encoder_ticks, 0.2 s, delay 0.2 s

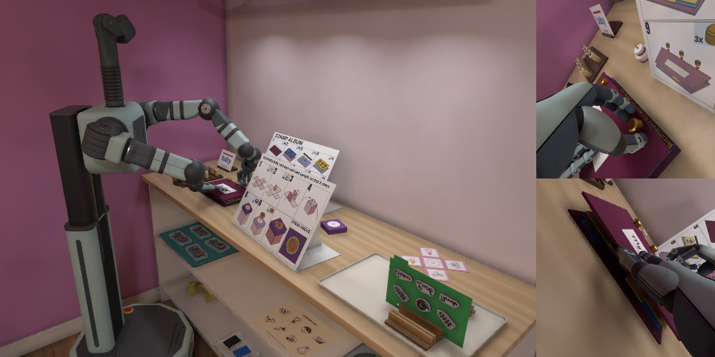R joints 68 -4 69 97 22 56 -72, 344 200 3, 14 14 -98, 66 73 20, 40, tips 58 74 73, 29 122 80, 5 131 82, -19 124 79. L joints 102 -7 13 65 63 -45 87, 509 261 51, 0 1 -100, 48 -88 0, 29, tips 12 -19 104, 20 -60 105, 5 -60 105, -8 -34 56. Torso joints 776. Base. Camera 557 -1409 690, 3 94 -34, 100 -3 0
2817,1998,2831,3151,2299,2688,1229,40,58,74,73,29,122,80,5,131,82,-19,124,79,3211,1971,2198,2789,2762,1537,3033,29,12,-19,104,20,-60,105,5,-60,105,-8,-34,56,776,0,0,2048

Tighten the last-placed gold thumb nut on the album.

2805,1998,2849,3138,2335,2680,1237,25,53,77,72,29,120,83,7,120,93,-19,124,79,3210,1970,2197,2787,2762,1536,3032,13,14,-30,105,18,-54,106,3,-53,106,-8,-34,56,775,0,0,2048
